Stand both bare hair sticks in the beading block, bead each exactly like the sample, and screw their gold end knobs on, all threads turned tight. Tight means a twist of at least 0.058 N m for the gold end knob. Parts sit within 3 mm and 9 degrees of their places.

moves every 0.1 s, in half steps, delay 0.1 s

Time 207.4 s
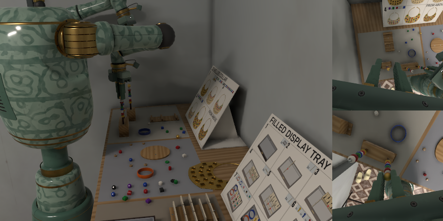C519 R444603602500600500560500420015e494530552 L461547660538592491475500403026e369516663

R499500498500612500500
R500500500500610500500
R500500500500610500500
R500500500500604500500
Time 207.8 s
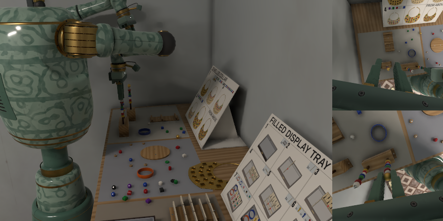C519 R443603602500600500474500403015e494539550 L461547660538592491475500403026e369516663

R500500500500588500500
R500500500500562500500
R499500498500530500500
hold
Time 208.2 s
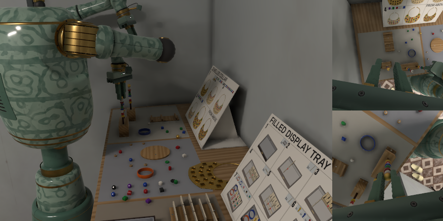C519 R443603602500600500434500425015e493543549 L461547660538592491475500403026e369516663

hold
hold
R500500500500498500511
hold
hold
